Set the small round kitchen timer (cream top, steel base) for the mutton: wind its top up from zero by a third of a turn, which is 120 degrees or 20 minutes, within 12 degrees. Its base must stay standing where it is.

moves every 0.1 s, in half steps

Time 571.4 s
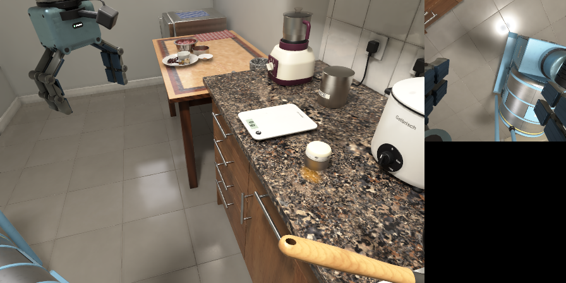C537 R439554365501600501450501413120

R497498500
R513500504500496500500
R534502507500488500500
R566506512500478500500
R588506514500470500500
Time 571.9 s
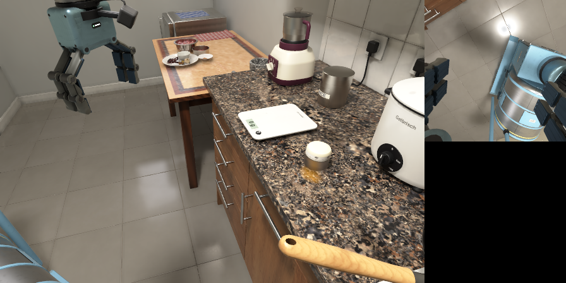C537 R448555366500600501460501408120

R604508515500466500500
R607508517499464499500
R607510517500464497500
R607510517500464497500
R607512515500464497500
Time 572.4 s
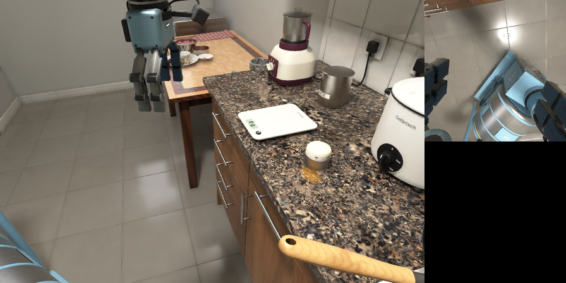C537 R475558369500600501490501401120

R608514516499464499500
R608514516499464499500
R607516517500464497500
R605516516501464499500
R607518517501464499500
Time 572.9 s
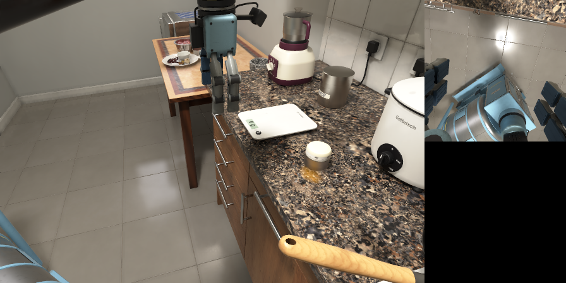C537 R503562373499600501522501402120

R607520517500464497500
R604522518500464497500
R604526518499464499500
R605528519499464499500
R603530519500464497500
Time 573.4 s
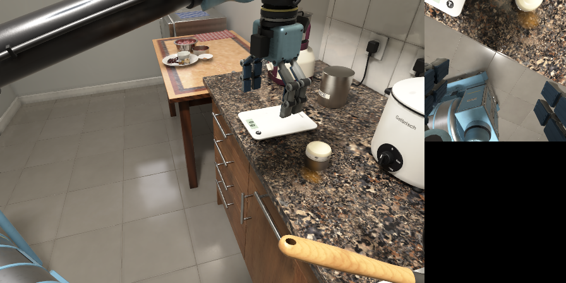C537 R530568377499600500552500414120

R601534518501464499500
R598538518501464499500
R597544519501464499500
R593550518500464497500
R588560517500464497500
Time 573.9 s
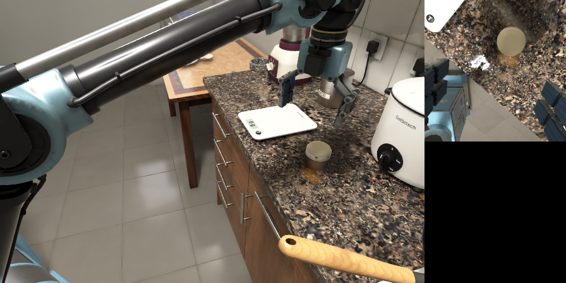C537 R554579381500600500576501435120

R573562516499468499500
R557564512500472500500
R536554511501478499500
R522544509501484499500
R507526507499490499500
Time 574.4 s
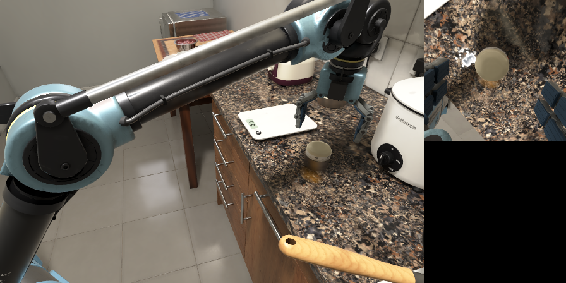C537 R566593383499600501588501452120

hold
hold
hold
R499498501
hold
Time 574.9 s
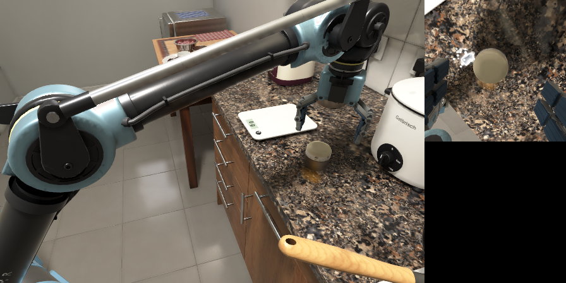C537 R566594383500600500588500453120

hold
hold
R497496503
hold
hold
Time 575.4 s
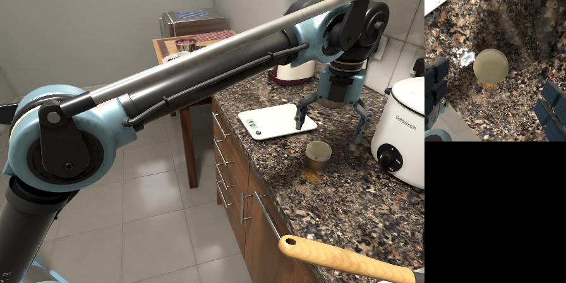C537 R566594384500600500588500453120

hold
R493522504
R489544509501500499500
R488554510
R492546506
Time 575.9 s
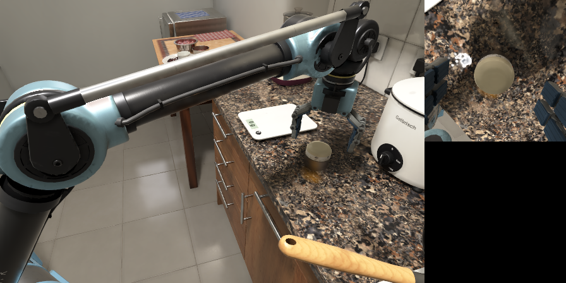C537 R565602385500600501588500453120

R496538504
R497528503
hold
R497502500
hold
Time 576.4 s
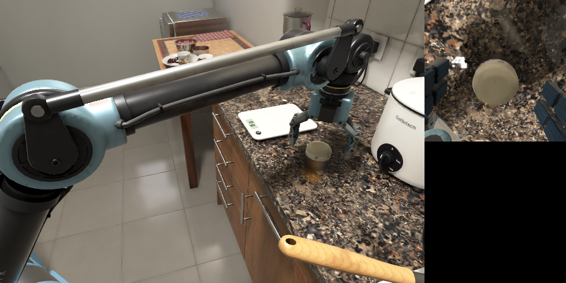C537 R564607385500600501588500453120

hold
R499498501500500500460
R499498501500500500460
R499498501500500500460
R499500501500500500460
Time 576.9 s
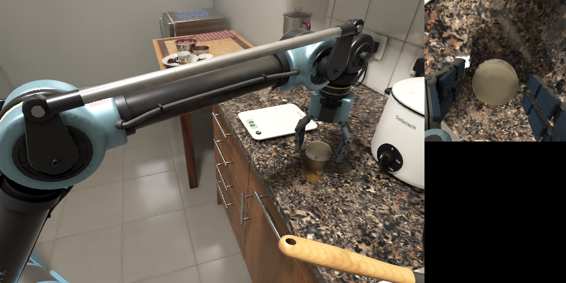C537 R565607385500600501588500453079

R499498501500500500460
R497498500500500500476
hold
hold
R499500501
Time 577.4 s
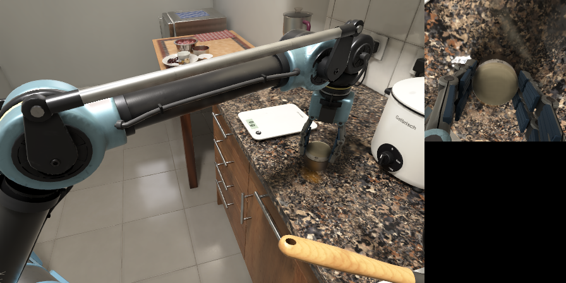C537 R564607385500600501588500453060

R499506501
R499508501500510500500
R499508501500528500500
R499508501500554500500
R499508501500576500500
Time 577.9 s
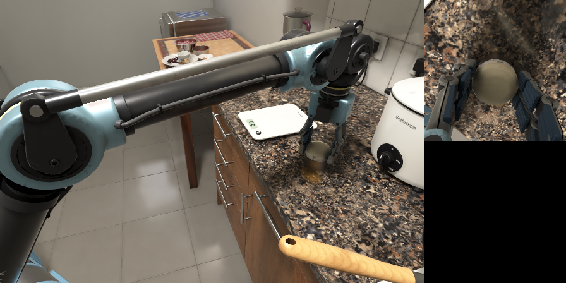C537 R564607385500600501574500433060

R499508501499594501500
R499508501499606501500
R499508501499612501500
R499508501497612500500
R499508501497612500500
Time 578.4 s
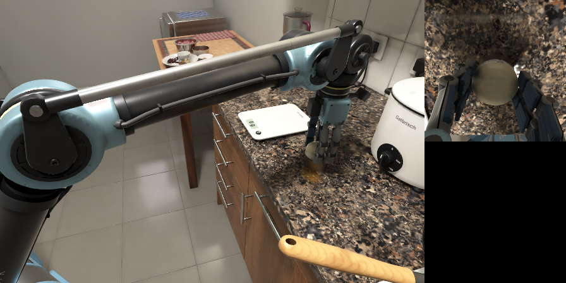C537 R564607385501600500491500400060

R499508501497614500500
R499508501499608501500
R499508501499598501500
R499508501499580501500
R499508501499560501500
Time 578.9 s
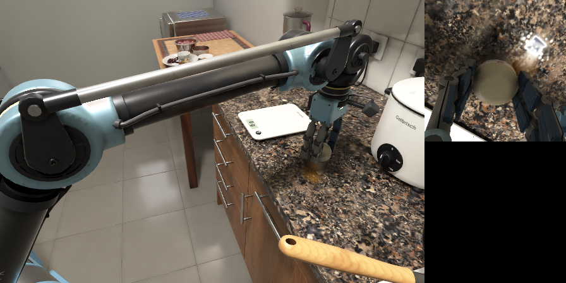C537 R564607385501600500421501439060

R499508501499538501500
hold
hold
hold
R499506501499500501540
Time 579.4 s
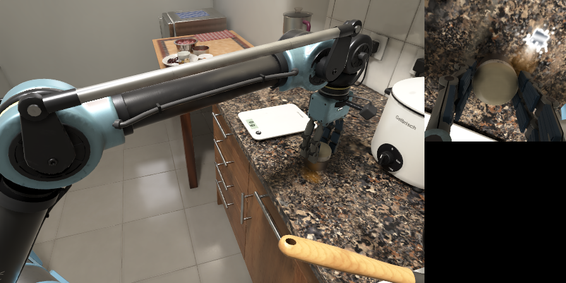C537 R564607385501600500415501448060

R499504501499500501540
R499498501499500501540
R499486501499500501540
R499472501
R499458501
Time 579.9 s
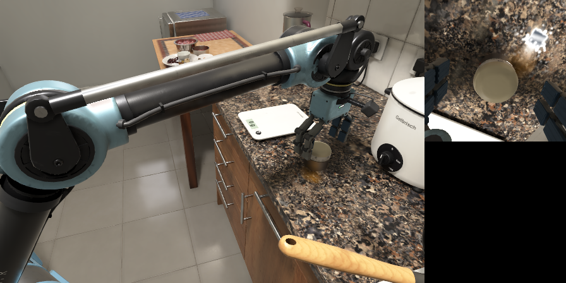C537 R565605385500600500415500448119

R493438499
R490426496
R480422492
R477428490
R473440488
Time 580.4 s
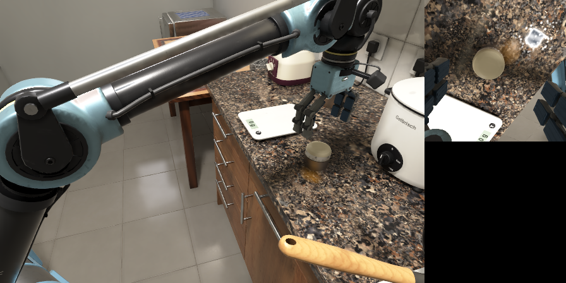C537 R561587383500600500415500448119

R476456491
R483476495
hold
hold
hold
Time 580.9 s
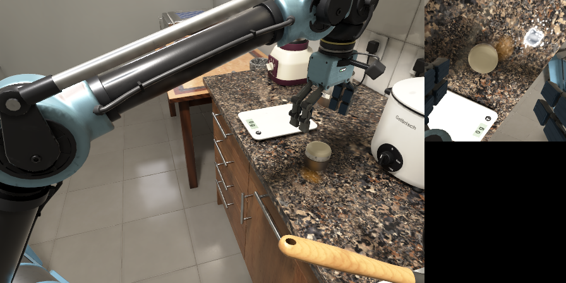C537 R559584382500600500415500448119

hold
hold
hold
hold
hold
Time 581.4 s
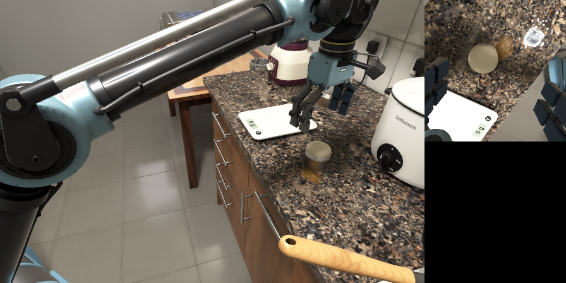C537 R559584382500600500415500448119

hold
hold
hold
hold
hold
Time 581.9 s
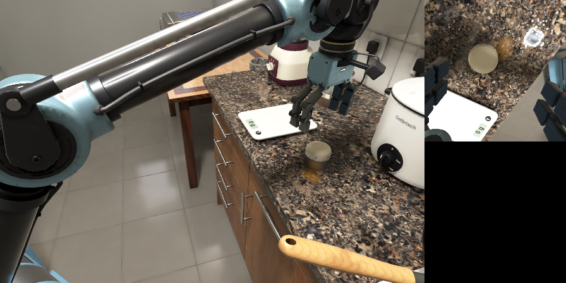C537 R559584382500600500415500448119

hold
hold
hold
hold
hold
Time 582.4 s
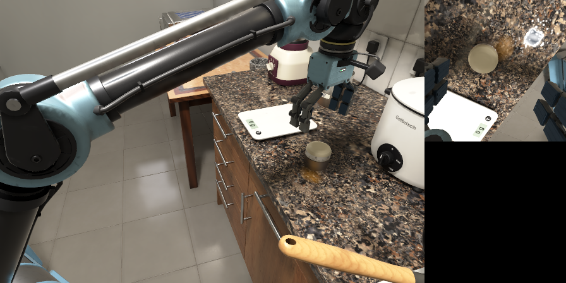C537 R559584382500600500415500448119

done
